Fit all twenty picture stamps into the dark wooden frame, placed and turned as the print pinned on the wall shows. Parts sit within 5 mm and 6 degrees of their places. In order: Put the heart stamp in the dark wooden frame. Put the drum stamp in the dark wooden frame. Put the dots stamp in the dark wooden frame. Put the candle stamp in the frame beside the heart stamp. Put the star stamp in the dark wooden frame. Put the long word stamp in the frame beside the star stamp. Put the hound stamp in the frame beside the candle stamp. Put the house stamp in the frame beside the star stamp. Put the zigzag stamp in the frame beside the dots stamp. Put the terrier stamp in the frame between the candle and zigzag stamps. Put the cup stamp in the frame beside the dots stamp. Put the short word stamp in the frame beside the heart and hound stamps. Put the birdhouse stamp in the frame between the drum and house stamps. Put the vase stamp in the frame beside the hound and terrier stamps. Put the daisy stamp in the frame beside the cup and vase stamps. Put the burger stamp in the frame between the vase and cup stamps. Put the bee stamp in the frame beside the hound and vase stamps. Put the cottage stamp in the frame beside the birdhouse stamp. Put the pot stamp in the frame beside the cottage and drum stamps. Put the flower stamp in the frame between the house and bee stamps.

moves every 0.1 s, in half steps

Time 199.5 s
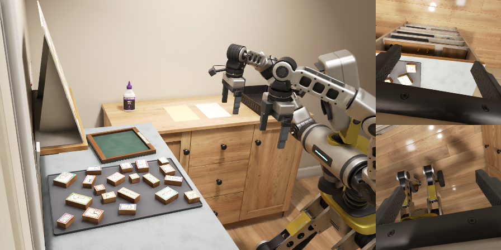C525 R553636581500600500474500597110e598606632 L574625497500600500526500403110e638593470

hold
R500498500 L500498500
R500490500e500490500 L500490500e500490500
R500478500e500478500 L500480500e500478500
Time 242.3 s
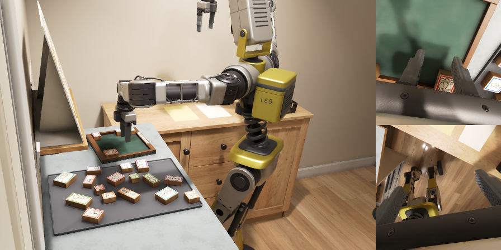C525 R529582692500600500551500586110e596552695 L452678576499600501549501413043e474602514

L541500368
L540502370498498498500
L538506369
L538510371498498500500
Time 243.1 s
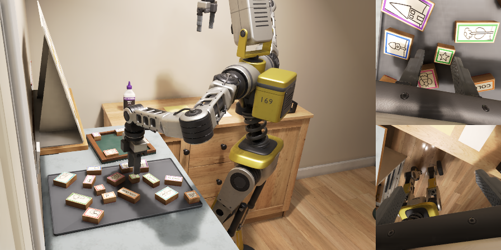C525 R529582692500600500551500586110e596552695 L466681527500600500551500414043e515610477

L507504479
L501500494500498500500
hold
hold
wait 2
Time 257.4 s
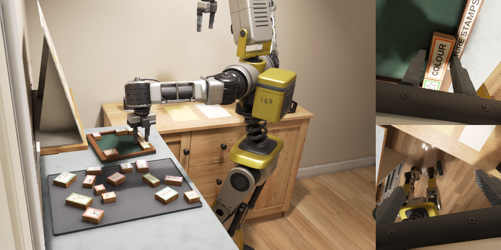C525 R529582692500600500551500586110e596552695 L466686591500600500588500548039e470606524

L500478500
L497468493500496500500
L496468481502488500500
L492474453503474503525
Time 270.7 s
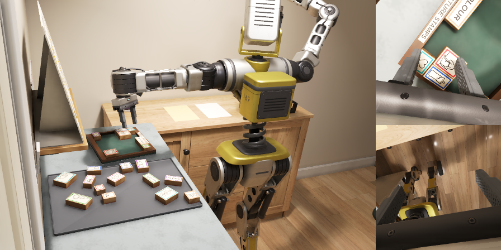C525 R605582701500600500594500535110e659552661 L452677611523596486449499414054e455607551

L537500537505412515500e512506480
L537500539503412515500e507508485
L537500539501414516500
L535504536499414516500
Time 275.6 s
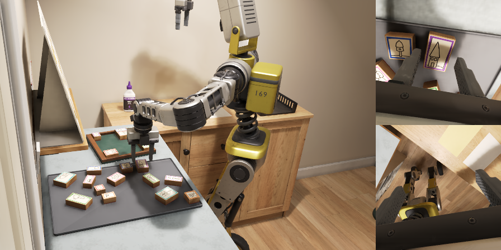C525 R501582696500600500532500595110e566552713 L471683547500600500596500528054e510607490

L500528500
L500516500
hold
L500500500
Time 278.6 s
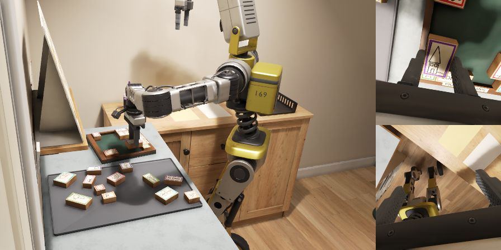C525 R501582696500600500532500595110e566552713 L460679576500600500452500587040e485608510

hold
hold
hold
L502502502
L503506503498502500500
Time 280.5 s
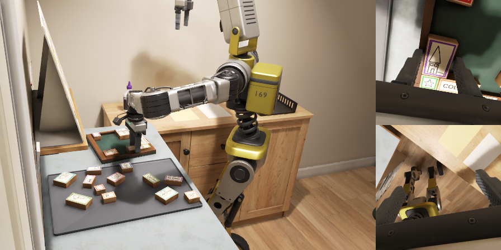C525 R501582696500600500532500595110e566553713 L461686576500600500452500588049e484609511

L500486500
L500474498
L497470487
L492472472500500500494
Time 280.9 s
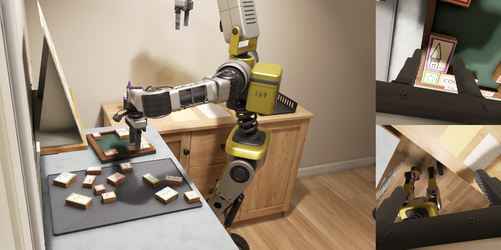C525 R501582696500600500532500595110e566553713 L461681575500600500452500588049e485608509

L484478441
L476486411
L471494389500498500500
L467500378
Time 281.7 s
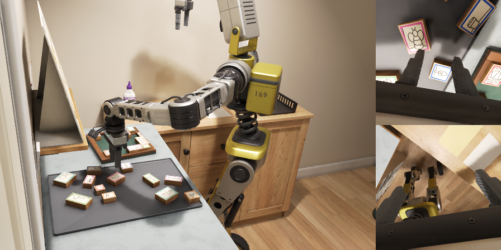C525 R501582696500600500532500595110e566553713 L448678529500600501450500587043e507607491

L468512383
L471512396
L480510424
L487506454
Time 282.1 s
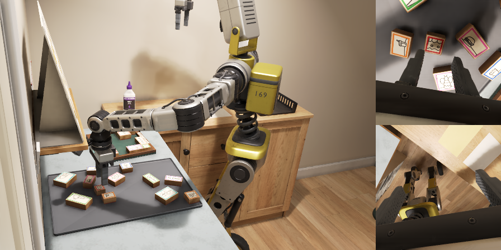C525 R501582696500600500532500595110e566553713 L442681507500600501450499587043e510608490

L494502480
hold
hold
L500500500500498500500
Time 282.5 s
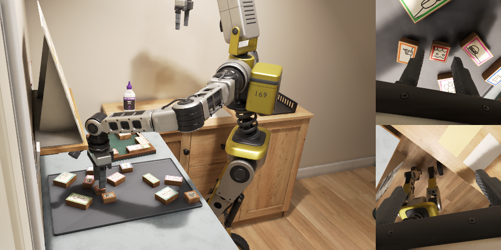C525 R501582696500600500532500595110e566553713 L441681504500600500450500587043e509608490

L500502500
L498512502e493496503
L497524503500502500500e489498504
L499528504e487500503
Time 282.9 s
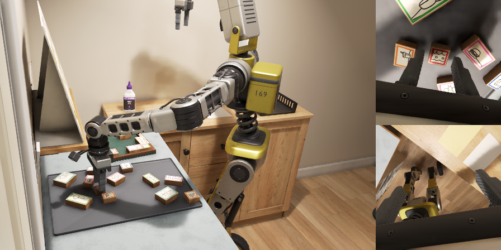C525 R501582696500600500532500595110e566552713 L441685505500600500450500587043e508608491

L500522502
L500512500
hold
hold
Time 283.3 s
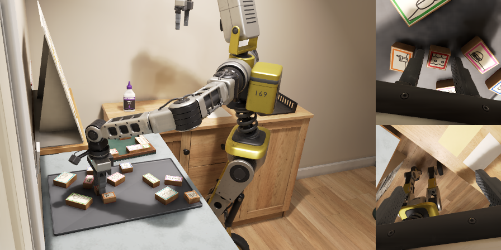C525 R501582696500600500532500595110e566552713 L441687505500600500450500587043e507608491

L500500500500500500478
hold
hold
hold
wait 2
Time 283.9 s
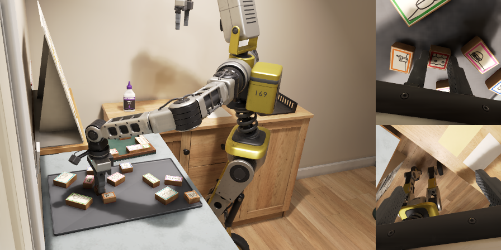C525 R501582696500600500532500595110e566552713 L441687505500600500451500587030e507608491

L500482500
L500466500
L499462504498504500500
L497464512500510500500
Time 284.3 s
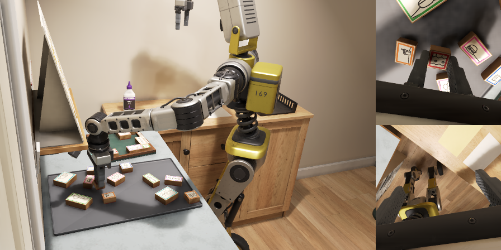C525 R501582696500600500532500595110e566552713 L440680505500600500452500588030e509607491

L494472529500526500500
L489482551500546500500
L484492572500564500500
L484498584500578498500
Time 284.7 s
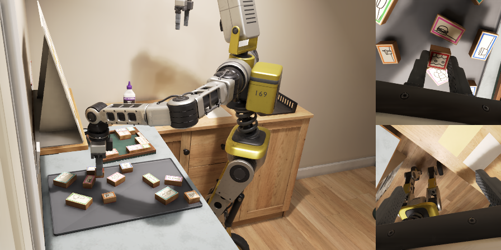C525 R501582696500600500532500595110e566552713 L438677518500600500490500599030e505607493

L485500591500582500500
L485500591500582500500
L483500590500582500500e452494535
L483500590502584500500e451492539
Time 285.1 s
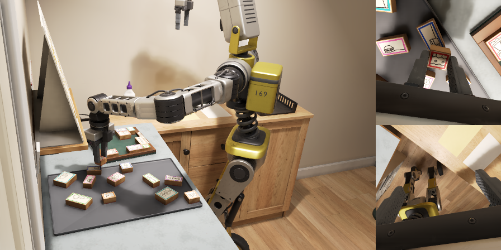C525 R501582696500600500532500595110e566552713 L434677538500600500551500586030e495607499

L483500590502584500500
L485500591500582500500
L483500590500582500500
L483500590500584500500
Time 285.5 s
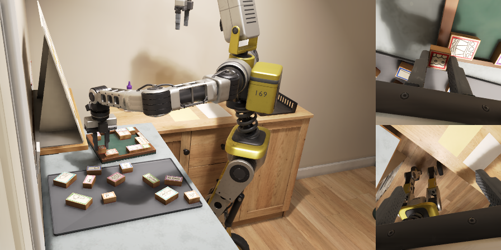C525 R501582696500600500532500595110e566552713 L431677558500600500592500538030e485607510

L483500590502584500500
L483500590502584500500
L483500590500582500500e461498569
L485500591500582502500e464496572
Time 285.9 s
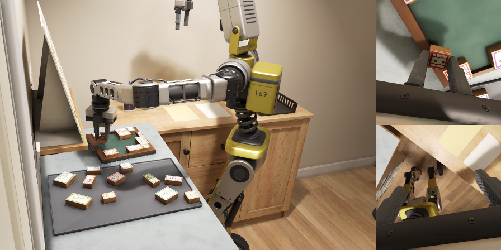C525 R501582696500600500532500595110e566552713 L427677578500600500597499476030e476607524

L483498590502584502500
L483500588500584500500
L484504583500578500500
L486506575500570500500
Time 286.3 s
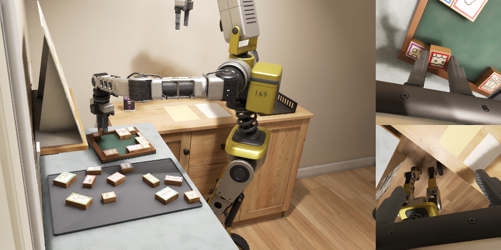C525 R501582696500600500532500595110e566552713 L424678598500600500565500424030e470608541

L490508555500550500500
L495508534502530500500
L497506514502516502500
hold
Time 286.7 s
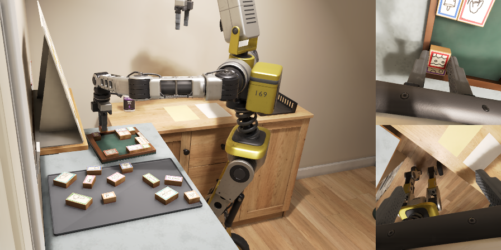C525 R501582696500600500532500595110e566552713 L423679604500600500548500412030e469610550

L500502500500500500500
hold
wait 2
L500502500
L500504498
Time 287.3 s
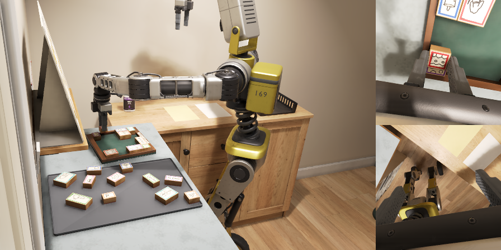C525 R501582696500600500532500595110e566552713 L423679604500600500548500412030e469610550

L500512498
L498520500
L496524501
L494522501
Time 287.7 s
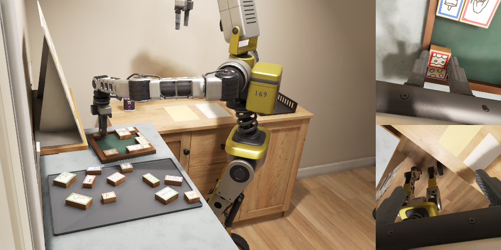C525 R501582696500600500532500595110e566552713 L423683604500600500548500412030e469612551

L498518500
L500512500
hold
hold
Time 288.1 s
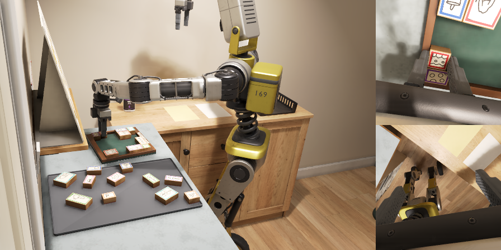C525 R501582696500600500532500595110e566552713 L422686604500600500548500412030e469614551

L500500500500500500510
L500500500500500500509
hold
hold
L500498500
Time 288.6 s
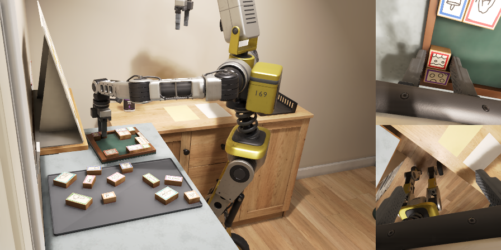C525 R501582696500600500532500595110e566552713 L422686604500600500548500412039e469614551

L500486500
L498474498
L501470486
L504472470500500500515
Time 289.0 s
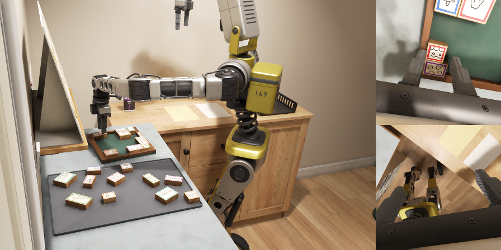C525 R501582696500600500532500595110e566552713 L423681602500600500548500412041e469611549

L507478438
L512486404500502500500
L523494382
L533498374
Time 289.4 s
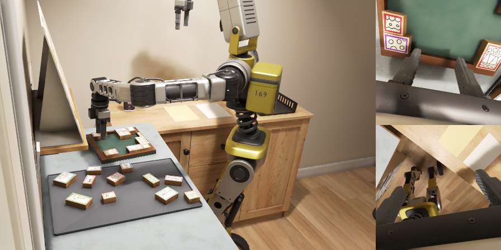C525 R501582696500600500532500595110e566552713 L426678580499600500548501412054e473609531

L545500375
L555500377498502498500e565488395
L565500381
L572500385
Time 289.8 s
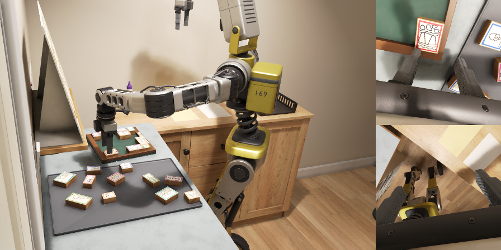C525 R501582696500600500532500595110e566552713 L439678553500600500547500412054e487607507

L579500390500502500500
L586500396
L593502401
L598500407498502498500
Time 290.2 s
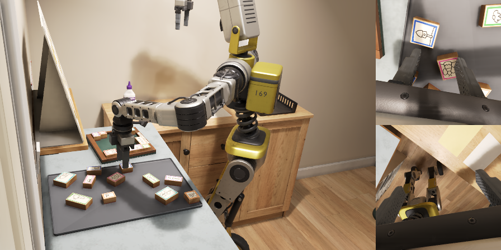C525 R501582696500600500532500595110e566552713 L458678530499600500545501411054e511607489

L603500412e629502460
L608500419e639502471
L614500428e647502485
L620502436e647496501
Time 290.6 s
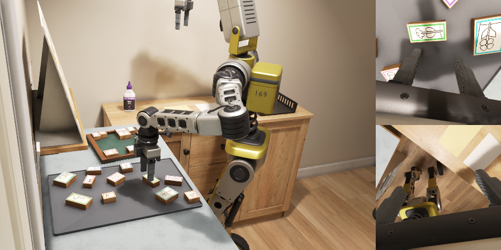C525 R501582696500600500532500595110e566552713 L482678513500600500545500411054e542607482

L624506445500502500500e648490517
L627510454e646480535
L620512465e631472547
L609512477500500498500e602448549
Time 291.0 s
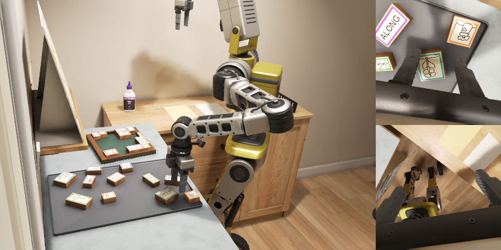C525 R501582696500600500532500595110e566552713 L509680504499600500544501410054e574603489

L581510487e559436537
L549506492e526444522
L521502496
L506500499
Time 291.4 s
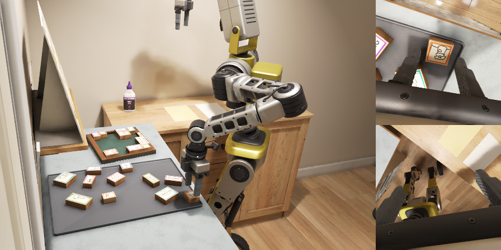C525 R501582696500600500532500595110e566552713 L518681502500600500543500410054e582592495

hold
hold
L498514498e483490492
L498526498e470482487
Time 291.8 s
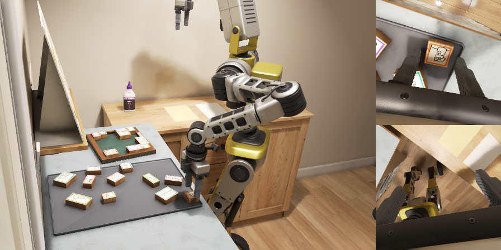C525 R501582696500600500532500595110e566552713 L519683502500600500543500410054e581591494

L498528498e468488487
L500522500e480490490
L500512500
hold
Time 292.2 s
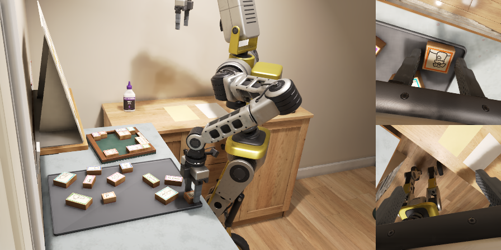C525 R501582696500600500532500595110e566552713 L519687502500600500544500410054e576589492

hold
L500500500500502500478
hold
hold
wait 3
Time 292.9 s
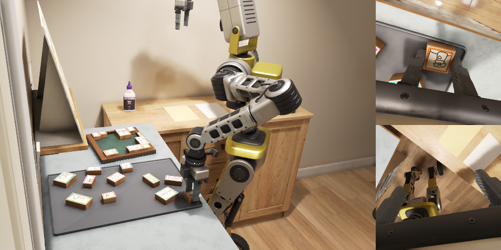C525 R501582696500600500532500595110e566552713 L519687502500600500543500410040e576589492

L500484500e499480504
L498466500e494460509
L494462501e488454510
L485466503e482460506
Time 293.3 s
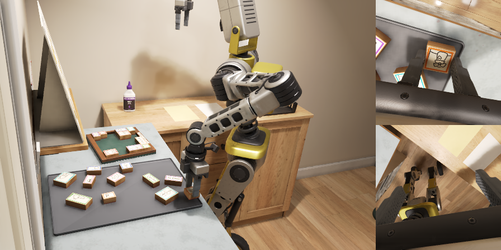C525 R501582696500600500532500595110e566552713 L518681502500600500543500410040e575582493

L458474505500498500500
L428482509
L404492518
L387498529
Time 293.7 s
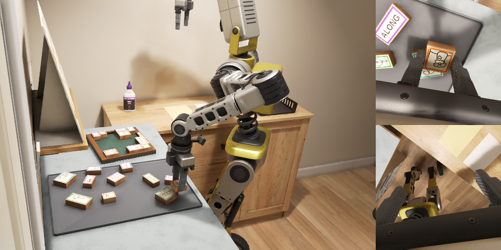C525 R501582696500600500532500595110e566552713 L504677504500600500544500410040e562583489

L381500540500498502500e391554464
L383500548e389560476
L387500558e381558491
L392500565500498500500e381558503
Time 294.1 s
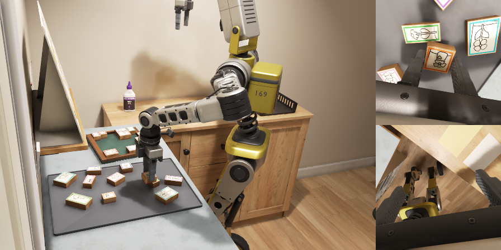C525 R501582696500600500532500595110e566552713 L478677515500600500545500411040e537595483

L398500574e386558514
L403500581
L410500587
L415500592500498502500
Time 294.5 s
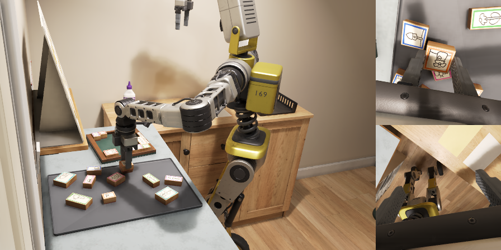C525 R501582696500600500532500595110e566552713 L456677533501600500546500411040e512608489

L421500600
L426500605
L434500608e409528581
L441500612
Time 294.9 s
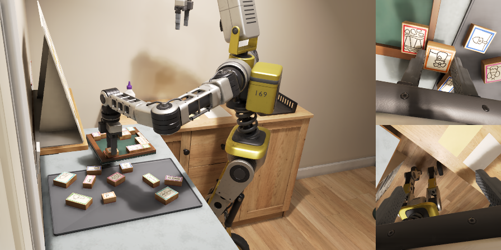C525 R501582696500600500532500595110e566552713 L440677556500600500547500411040e491617505

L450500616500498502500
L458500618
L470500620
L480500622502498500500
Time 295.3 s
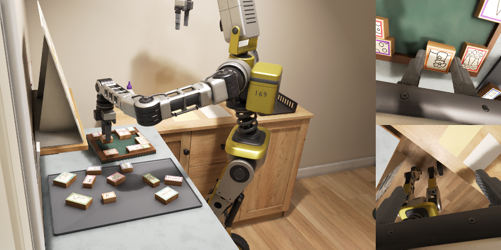C525 R501582696500600500532500595110e566552713 L431677582500600499547499412041e477621526

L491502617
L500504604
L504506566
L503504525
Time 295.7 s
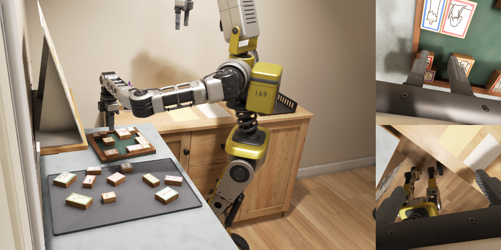C525 R501582696500600500532500595110e566552713 L431678604500600500548500412032e471622544

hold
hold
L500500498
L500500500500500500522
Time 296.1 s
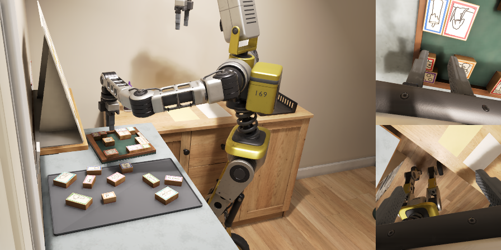C525 R501582696500600500532500595110e566552713 L431678604500600500548500412032e471622544

L500500490
L501500476
L504500454500498500500
L505500438500496500500
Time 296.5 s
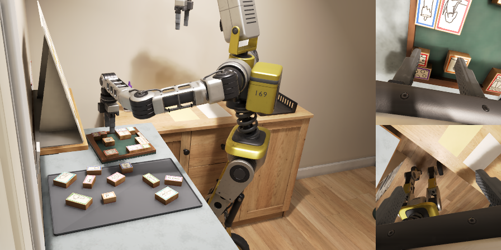C525 R501582696500600500532500595110e566552713 L431678598500600500549500413054e472622539

L504500442
L503500460
L500500480
hold
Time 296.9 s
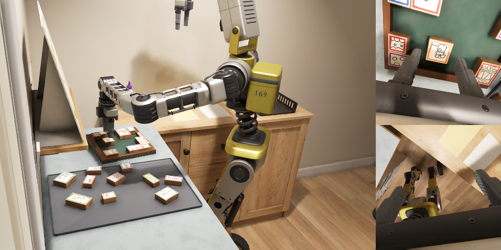C525 R501582696500600500532500595110e566552713 L432678589500600500550500413054e475622531

hold
L500516500
L500532500500498500500
L500536500
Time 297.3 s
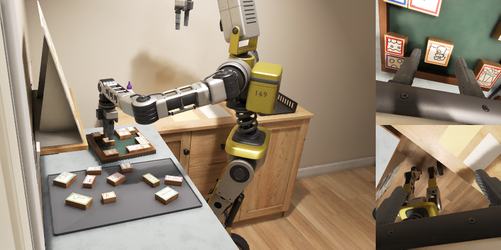C525 R501582696500600500532500595110e566552713 L432681589500600500550500414054e475623531

L500530500
L500518500
hold
hold
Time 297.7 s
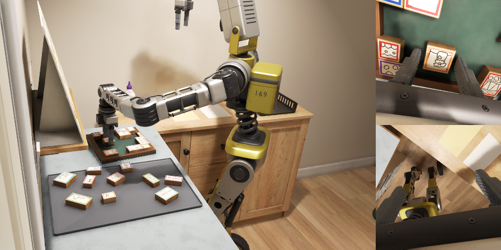C525 R501582696500600500532500595110e566552713 L432686589500600500551500414054e475625532

L500500500500500500478
hold
hold
hold
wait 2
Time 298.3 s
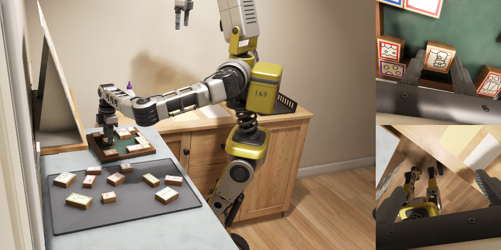C525 R501582696500600500532500595110e566552713 L432686589500600500551500414041e475625532

L500484500
L500466500
L499460504
L500464510
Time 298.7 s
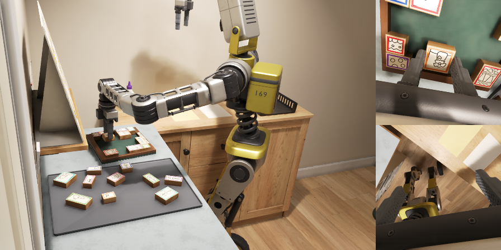C525 R501582696500600500532500595110e566552713 L431679589500600500551500414041e475623531

L500472531498502500500
L500484549
L499496563500502500500
L498506567
